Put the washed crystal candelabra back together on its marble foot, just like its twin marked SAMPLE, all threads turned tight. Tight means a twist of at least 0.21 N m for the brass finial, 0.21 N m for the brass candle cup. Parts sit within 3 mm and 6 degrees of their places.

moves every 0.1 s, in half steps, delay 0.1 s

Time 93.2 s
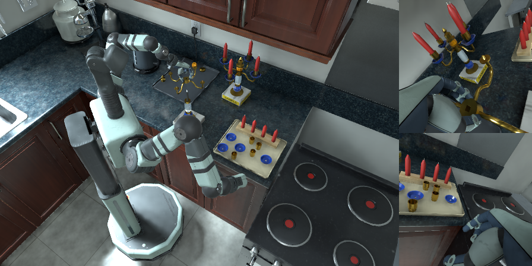C551 R536767399488591539595500530032t513509604i512570605m505537562r491534555e489674394 L480747540512596476410500456023t512479604i520444605m506441605r492464547e391704566

L498428424498530500500
L498436432498526500500
L496454451500518500500e521480488
L497470470500510500500e517490493
L497486488e508494497
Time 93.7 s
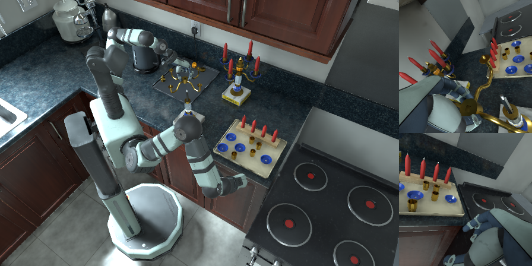C551 R536767399487591539595500530032t513509604i512570605m505537562r491534555e489674394 L480730522506597475402500479023t512479604i520444605m506441605r492464547e396694561

L498492496500502500500
hold
hold
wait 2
L496496502
hold
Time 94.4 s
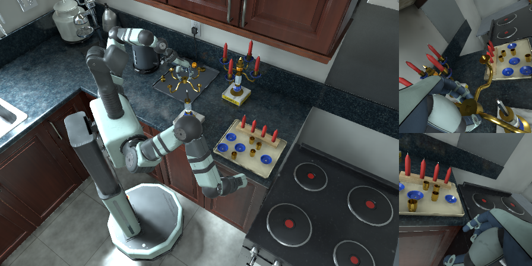C551 R536767399487591539595500530032t513509604i512570605m505537562r491534555e489674394 L480729520505597474402500481023t512479604i520444605m506441605r492464547e397694561

hold
L496498500
hold
hold
L496494498502496500500
L494494496504490500500e501482490
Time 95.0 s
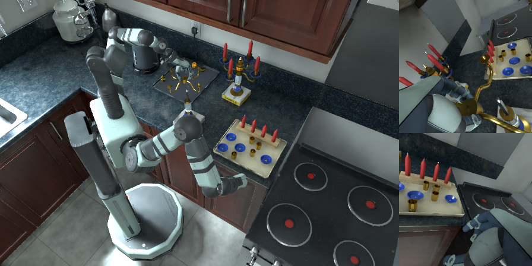C551 R536767399487591539595500530032t513509604i512570605m505537562r491534555e489674394 L479729520505597474402500481023t512479604i520444605m506441605r492464547e397694561

L491494493508482501500e500466480
L489492491510478501500e500456472
L491492491510480501500e502462474
L493494493506486501500e504472480
Le503486488
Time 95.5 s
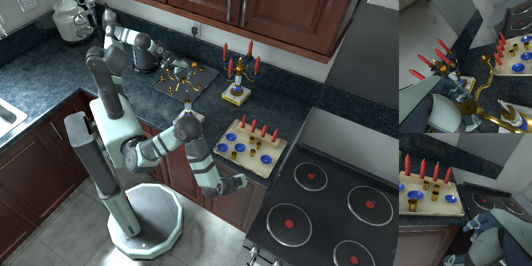C551 R536767399488591540595500530032t513509604i512570605m505537562r491534555e489674394 L478728519507598482406501465023t512479604i520444605m506441605r492464547e396686556

L496496502502498500500
hold
L498496500500500500500
L498496496
L501498488t505472488i498513496m499516492
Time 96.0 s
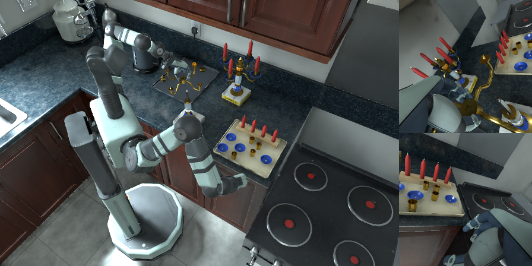C551 R536767399487591539595500530032t513509604i512570605m505537562r491534555e489674394 L478728519507598483407500464023t512479604i520444605m506441605r492464547e397684554

L504502480500502500500
L508506471
L511508463500502500500
L511508463500504500500
L509506469
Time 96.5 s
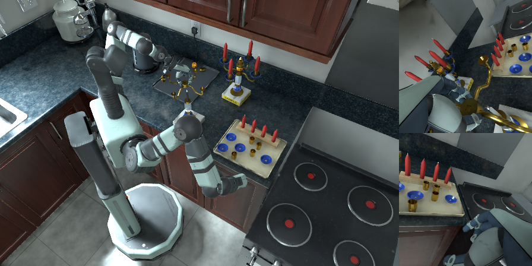C551 R536767399488591539595500530032t513509604i512570605m505537562r491534555e489674394 L480731512506598483406500465023t514478604i520443605m505441605r492464547e401682552

L506502480
L501500488
L498498496t502472489
hold
hold
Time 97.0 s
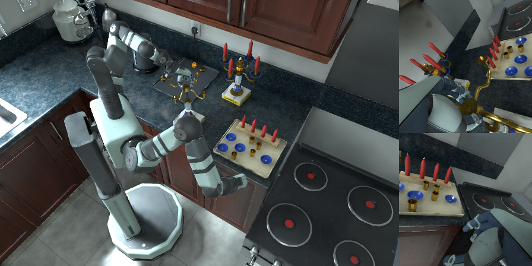C551 R536767399487591539595500530032t513509604i512570605m505537562r491534555e489674394 L482732508506598483406500466023t514478604i520443605m505441605r492464547e404680550

L496498500
L496502500
L498506500
L498508500
L496508500t501472488
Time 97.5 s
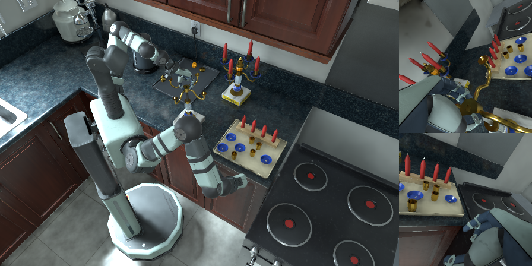C551 R536767399487591539595500530032t513509604i512570605m505537562r491534555e489674394 L482733508506598483406500466023t514479604i520443605m505441605r492464547e405680550

L496508500
L496508500
L496508500
L498508502
L498508502
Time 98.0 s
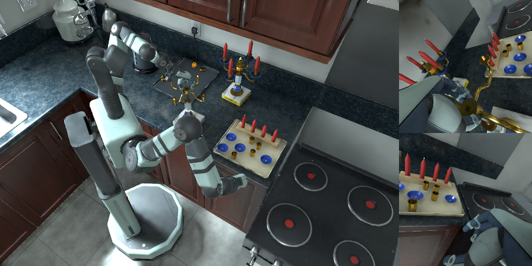C551 R536767399487591539595500530032t513509604i512570605m505537562r491534555e489674394 L482736508506598483406500466023t513478604i520444605m505441605r492464547e405681551

hold
L496500500
hold
hold
hold
L496510500
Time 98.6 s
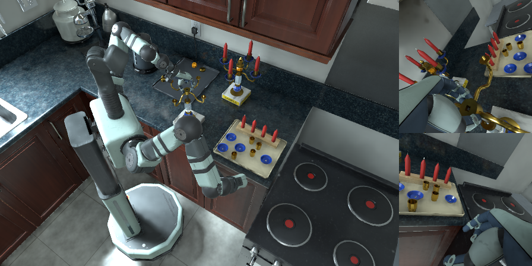C551 R536767399487591539595500530032t513509604i512570605m505537562r491534555e489674394 L482738508506598483406500466023t512478604i520444605m505441605r492464547e406682551

L496524500
L496542500
L498550500
L496544500e521524512
L496532500e517520509
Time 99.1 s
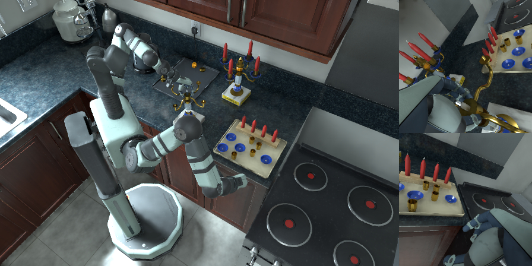C551 R536767399487591539595500530032t513509604i512570605m505537562r491534555e489674394 L482748509506598483406500466023t512478604i520444605m505441605r492464547e408685552

L496518500
L496508500
hold
hold
hold
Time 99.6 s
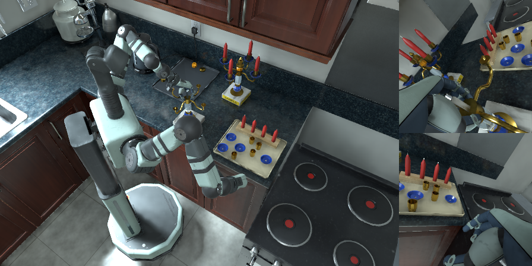C551 R536767399487591539595500530032t513509604i512570605m505537562r491534555e489674394 L482751508506598483406500466023t512478604i520444605m505441605r492464547e411687554

L498502500t502479493i498510497m500513495
Lt501493498i499504499m500505498
L496500500t500501500i500499500m500499500
hold
Li500499500m500499500
Lt500500499i500499500
Lt500502500i500497500m500497500
Lt500508500i500493500m500493500r500501502
Lt501510501i500489500m500489500r500501504
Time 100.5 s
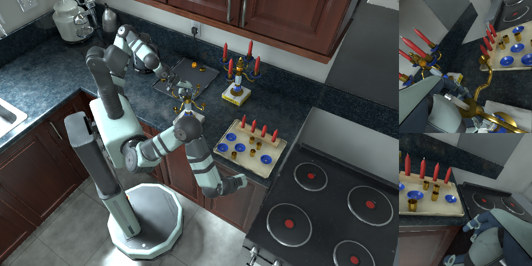C551 R536767399487591539595500530032t513509604i512570605m505537562r491534555e489674394 L482752508506598483406500466031t512482603i520440605m505437605r492464547e411687554

Lt501510501i500490500m500490500r500501504
Lm500495500r500501505
Lt500503500m500499500r500501504
Lm500502500r500501504
hold
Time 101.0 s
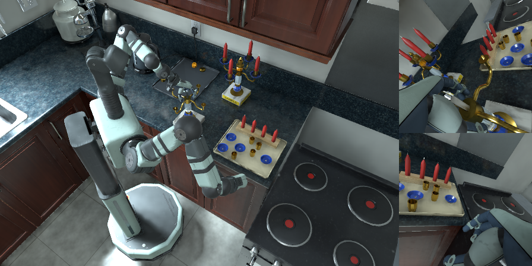C551 R536767399487591539595500530032t513509604i512570605m505537562r491534555e489674394 L482752508506598483406500466052t513493604i520429605m505427605r492466554e411687554

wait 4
L498498500
L498488502
L496474504
L493454507
L493436509
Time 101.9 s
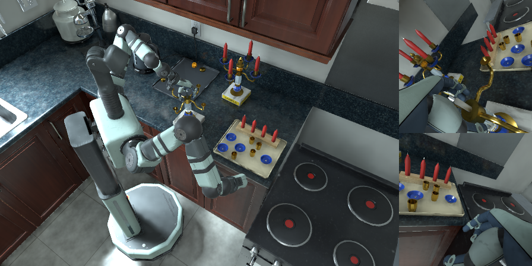C551 R536767399487591539595500530032t513509604i512570605m505537562r491534555e489674394 L482749509506598483406500466051t513493604i520429605m505429605r492466555e410687554

L493416507
L496398502
L498398500
L498406500e490474479
L498432500e495482484
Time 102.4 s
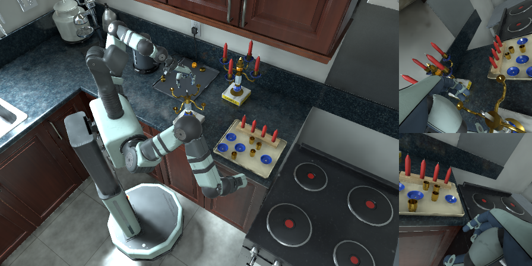C551 R536767399488591540595500530032t513509604i512570605m505537562r491534555e489674394 L481727510506598483406500466051t513493604i520429605m505429605r492466555e402679549

L498458500e493482485
L498480500e493488489
hold
hold
hold
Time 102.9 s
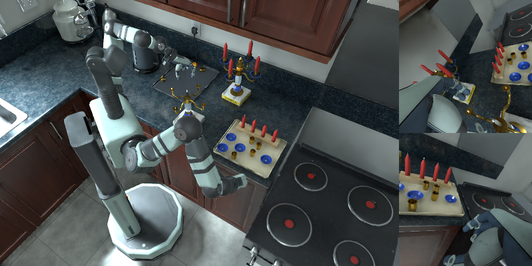C551 R536767399487591539595500530032t513509604i512570605m505537562r491534555e489674394 L481717510506598483406500466051t513493604i520429605m505429605r492466555e400675546

hold
L496500502
L496500502
hold
L498500502
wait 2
B500500499
B499502493
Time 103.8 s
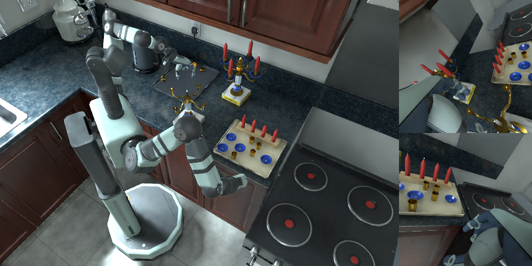C551 R536767399487591539595500530032t513509604i512570605m505537562r491534555e489674394 L482717510506598483406500466051t513493604i520429605m505429605r492466555e400676546

B496504480
B493508465
B490511452
B489513441
B487515433
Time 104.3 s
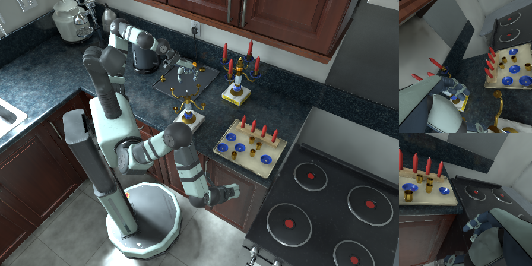C551 R526767385492591541598500519032t513509604i512570605m505537562r491534555e480674388 L485717502504598482403500477051t513493604i520429605m505429605r492466555e406676547

B486516427
B486517424
B487517425
B487516428
B488514437
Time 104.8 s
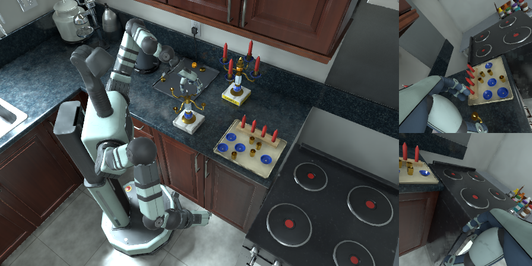C551 R496767359503591541600500492032t513509604i512570605m505537562r491534555e454674373 L488717482499598482400500504051t513493604i520429605m505429605r492466555e425676547

B489512445
B492510457
B495506471
B497503486
hold
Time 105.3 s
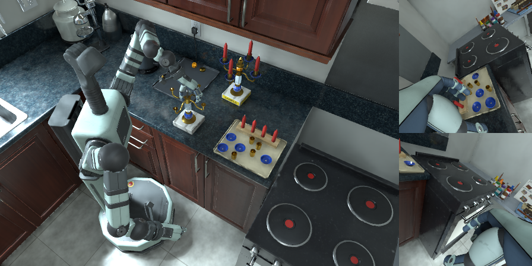C551 R475767347510591540597500476032t513509604i512570605m505537562r491534555e434674368 L487717471497598482402500520051t513493604i520429605m505429605r492466555e437676544

hold
hold
hold
hold
E511501
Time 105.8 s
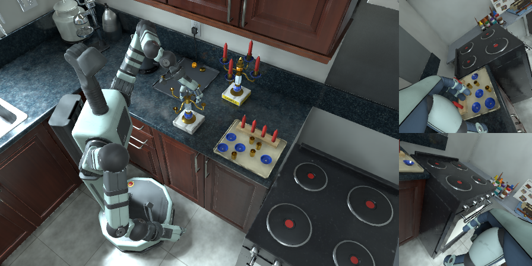C551 R475767347510591540597500476032t513509604i512570605m505537562r491534555e433674368 L487717470496598482402500520051t513493604i520429605m505429605r492466555e437676544

E535502
E568503
E602505
E627506
E641507
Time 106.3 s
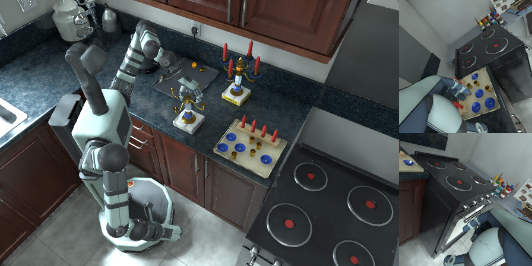C551 R475767347510591540597500476032t513509604i512570605m505537562r491534555e433674368 L487717470496598482402500520051t513493604i520429605m505429605r492466555e437676544

E641507
E626507
E599506
E564504
hold
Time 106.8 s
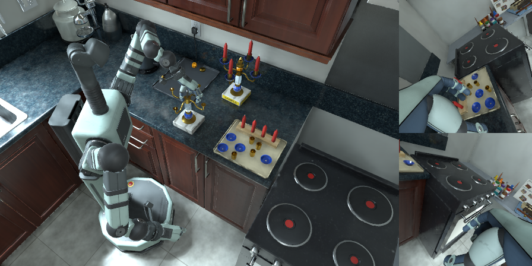C551 R475767347510591540597500476032t513509604i512570605m505537562r491534555e433674368 L487717471496598482402500520051t513493604i520429605m505429605r492466555e437676544

hold
hold
hold
hold
hold
L513492501500494500500t500499500i500501500m500501500
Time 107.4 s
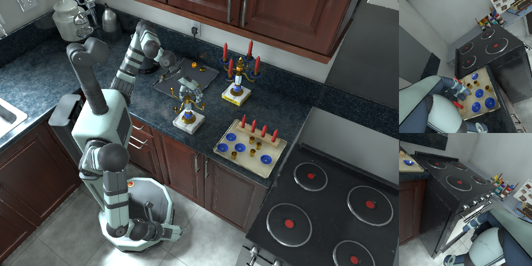C551 R475767347510591540597500476032t513509604i512570605m505537562r491534555e433674368 L487717471496598482402500520051t513493604i520429605m505429605r492466555e437676544

L532482502500488500500
L558466502500480500500e500472455
L577456502500474500500
L583452508499468497500
L576462516501466498500e506474432
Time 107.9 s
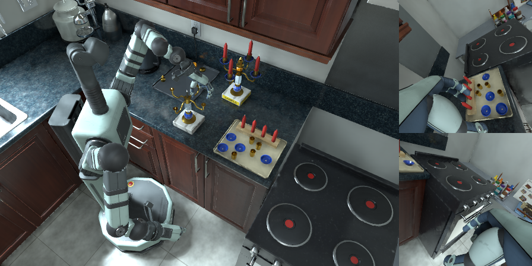C551 R475767347510591540597500476032t513509604i512570605m505537562r491534555e433674368 L501709471499598482400500504050t513492604i520429605m505429605r492466555e438671535

L561474530501466498500e500480445
L543488544499468497500e501492469
L521508563499468497500e493496500
L504524579499468497500e486498522
L487536590498466499500
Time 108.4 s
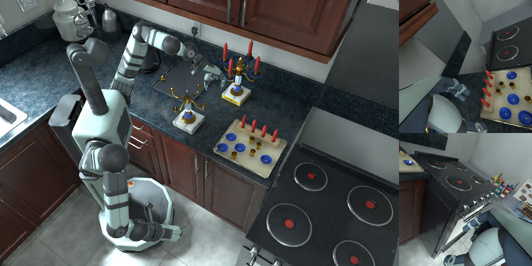C551 R475767347510591540597500476032t513509604i512570605m505537562r491534555e433674368 L514707481505598482404501474050t513492604i520429605m505429605r492466555e437667525

L481544595500466500500e480508546
L478548597500468500500e475508546
L478548597501468498500
L476548599500466500500
L477548599500466500500e479510536
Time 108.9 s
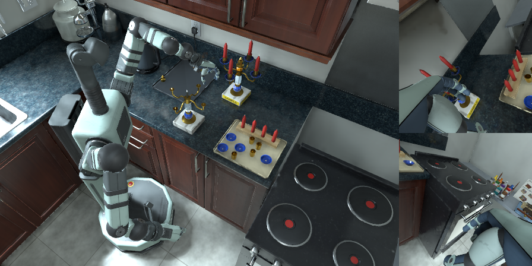C551 R475767347510591540597500476032t513509604i512570605m505537562r491534555e433674368 L510719506511598484416501446050t513492604i520429605m505429605r492466555e431669537

L478548597500468500500
L477546595501468498500e480510530
L476548596500468500500e482510524
L476546596500468500500e487516527
L478548597500466500500e491516525
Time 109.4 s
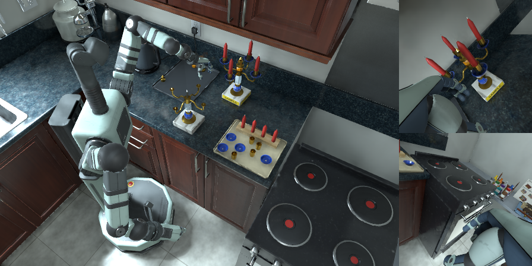C551 R475767347510591540597500476032t513509604i512570605m505537562r491534555e433674368 L505732532515598488436500424050t513492604i520429605m505429605r492466555e425672547

L479548596502466501500e493512519
L479546596503468499500e495518523
L477546595501468498500
L476548596500468500500
L477548595500468500500e504518517
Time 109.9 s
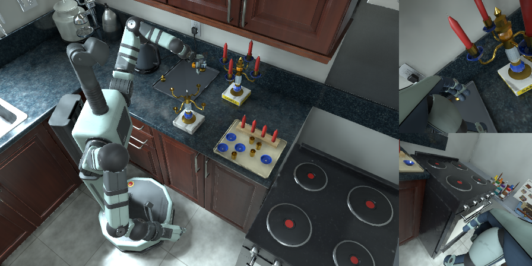C551 R475767347510591540597500476032t513509604i512570605m505537562r491534555e433674368 L500745558519598493461500408050t513492604i520429605m505429605r492466555e423677554

L479548596501466498500e506504502
L477546595501466498500e511508505
L477544595501468498500e514522516
L477548595500468500500e518534521
L478548597500468500500e520536520
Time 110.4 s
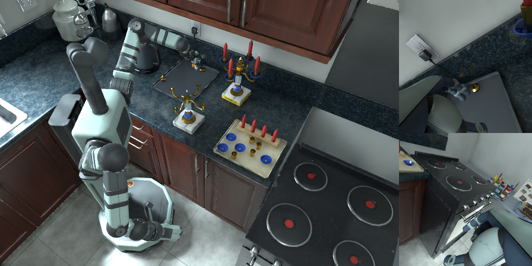C551 R475767347510591540597500476032t513509604i512570605m505537562r491534555e433674368 L495757583520598498491500400050t513492604i520429605m505429605r492466555e424682558

L477548595500468500500e526538519
L477546595503466499500e527538517
L478546593503466499500
L478546593501468498500
L476546592500468500500
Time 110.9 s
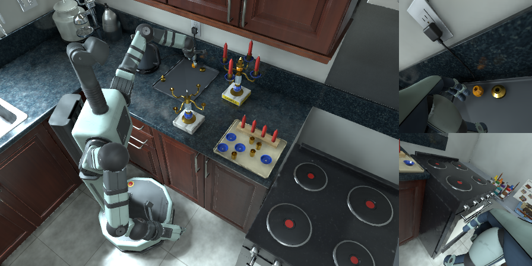C551 R475767347510591540597500476032t513509604i512570605m505537562r491534555e433674368 L490771609520598505521500402050t513492604i520429605m505429605r492466555e430692563

L478542586501470498500
L482536576501474498500
L488526556501480498500
L491514532501488498500
L494504513
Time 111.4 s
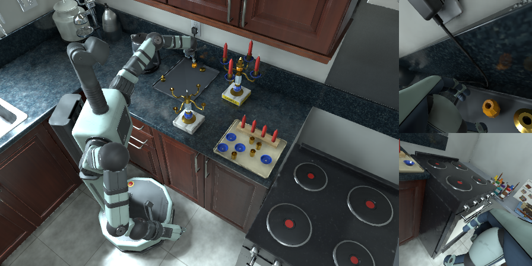C551 R475767348510591540597500476032t513509604i512570605m505537562r491534555e433674368 L486781629519598509543500410050t513492604i520429605m505429605r492466555e440704564

hold
L497498498
hold
hold
L502506501
L505514503
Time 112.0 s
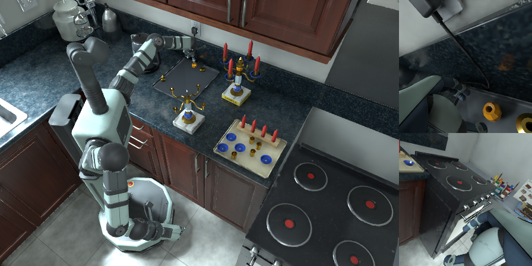C551 R475767347510591540597500476032t513509604i512570605m505537562r491534555e433674368 L486781630519598509544500410050t513492604i520429605m505429605r492466555e441706565

L510526507
L511536509
L510538507
L508534505
L505528503
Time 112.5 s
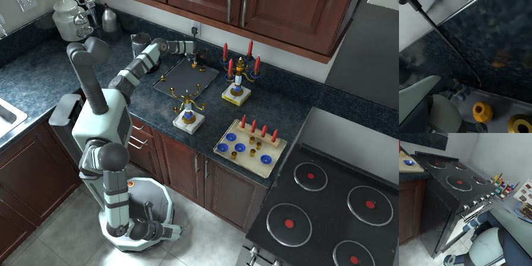C551 R475767347510591540597500476032t513509604i512570605m505537562r491534555e433674368 L488789632519598509544500410050t513492604i520429605m505429605r492466555e446713563

L502524501
L501516498
L500508500
L498502499
hold
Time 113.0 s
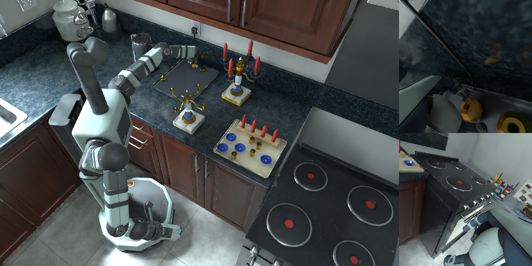C551 R475767347510591540597500476032t513509604i512570605m505537562r491534555e433674368 L490795633519598509544500410050t513492604i520429605m505429605r492466555e449718562

hold
L497498498
hold
hold
L498498496
L496496495
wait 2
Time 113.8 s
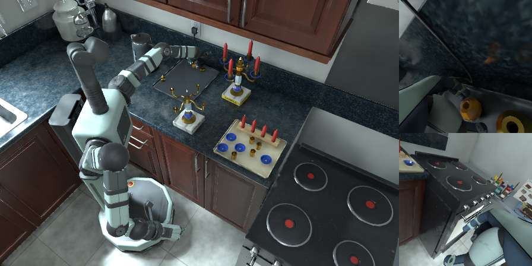C551 R475767347510591540597500476032t513509604i512570605m505537562r491534555e433674368 L490795633519598509544500410050t513492604i520429605m505429605r492466555e449718562

hold
L497498501t500496500i500504500m500503500
Lt500494500i500505500m500505500
L497500501i500505500m500505500
Lt500495500i500505500m500505500
Lt500496500i500505500m500505500
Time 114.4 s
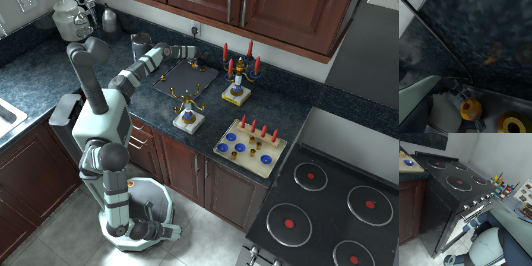C551 R475767347510591540597500476032t513509604i512570605m505537562r491534555e433674368 L490796633519598509544500410040t513487604i520434605m505434605r492466555e449718562

Lt500496500i500505500m500505500
Lt500497500i500505500m500505500
Lt500496500i500505500m500505500
Lt500501500i500505500m500499500
Lt500499500i500501500m500501500
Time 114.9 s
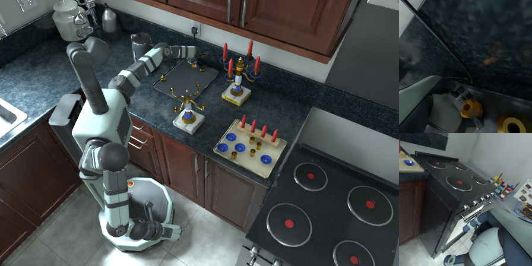C551 R475767347510591540597500476032t513509604i512570605m505537562r491534555e433674368 L490796633519598509544500410030t513484605i520441605m505440605r492466555e449718562

Lt500493499i500502499m500503499r500500499
L497496498t501487498i499504499m500506499r500500497
L497488498t501489498i499504499
L496476495t501489498i499505499m500506498
L495460485500498500500r500500498
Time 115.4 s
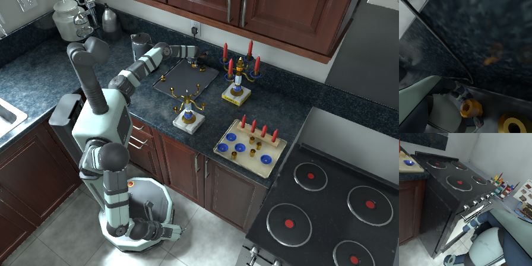C551 R475767348510591540597500476032t513509604i512570605m505537562r491534555e433674368 L490794633519598509544500410028t513482604i520442605m505440606r492466553e449718562

L493448470r500500498
L493442441500498500500r500500498
L489438417500496500500t500489498r500500498
L487436406t500488498i499506499m500507498r500500498
L488436404500496500500t501486497r500499498e481432478
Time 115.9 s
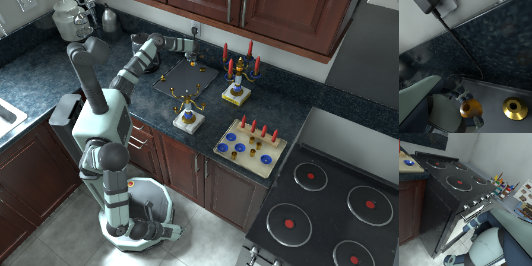C551 R475767348510591540597500476032t513509604i512570605m505537562r491534555e433674368 L488781619519598510546500411028t513482604i520442605m506440605r492466550e442704563

L490438405t501485497i499507499m499508498e494424458
L488438404500496500500r500499499e502418442
L488438404500496500500r500499499e502420430
L488438404499496502500e502424423
L488438404499494502500e500432419
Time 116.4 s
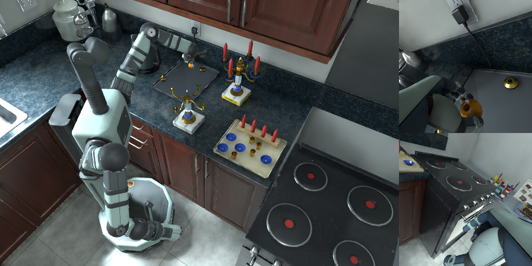C551 R475767347510591540597500476032t513509604i512570605m505537562r491534555e433674368 L485765595519598511548500412028t513482605i520443606m505441606r492465548e438684552

L489438403e494438417
L489440403498496499500e490444413
L488440404498496499500e485452419
L488438404500496500500e481460426
L490438405499496502500e481464419
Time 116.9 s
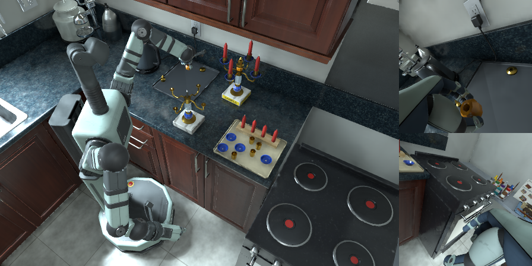C551 R475767347510591540597500476032t513509604i512570605m505537562r491534555e433674368 L482749570518598511552500415028t513482605i520443606m505441606r492465547e435668531

L490440405497496501500e479468415
L491442404e476474420
L489444403498496499500e473480413
L489450403e477488414
L489460400499496502500
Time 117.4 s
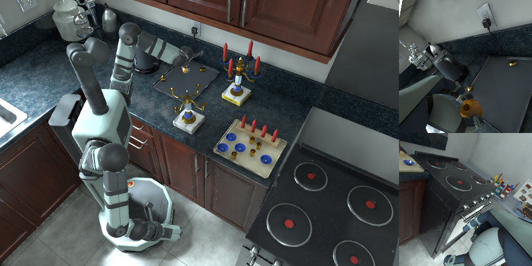C551 R475767347510591540597500476032t513509604i512570605m505537562r491534555e433674368 L479732542518598512555500417028t513482605i520443606m505441606r492465547e426659505

L489470400499496502500
L489484395
L487494394498496499500
L489500400
L489502410497498501500
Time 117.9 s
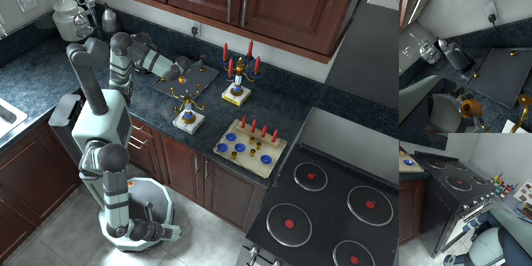C551 R475767347510591540597500476032t513509604i512570605m505537562r491534555e433674368 L477728517518598513558500418028t513482605i520443606m505441606r492465547e422659492

L492502435497498501500
L494502461
L495502485
L497500498
hold
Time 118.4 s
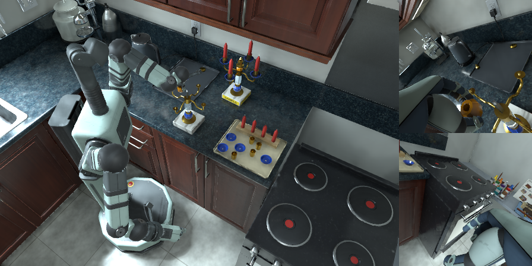C551 R475767347510591540597500476032t513509604i512570605m505537562r491534555e433674368 L475728504517598513559500419028t513482605i520443606m505441606r492465547e421661484

hold
hold
hold
L498500503
L498502506
hold
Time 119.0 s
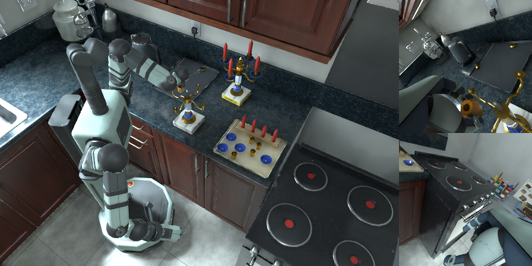C551 R475767347510591540597500476032t513509604i512570605m505537562r491534555e433674368 L475728504517598512559500419028t513482605i520443606m505441606r492465547e421661484

L497500505
hold
hold
L505502510
L516506520
L524510525
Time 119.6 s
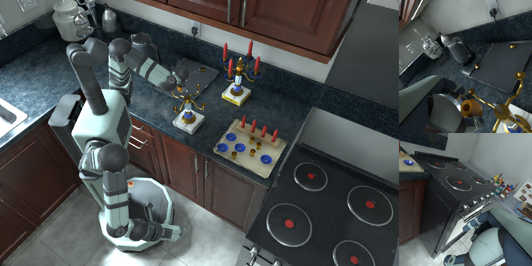C551 R475767347510591540597500476032t513509604i512570605m505537562r491534555e433674368 L476729505517598512559500419028t513482605i520443606m505441606r492465547e422661485

L525512528
L519508522t500486497i500507498r500499499
L511506516
L502506508
L498510503
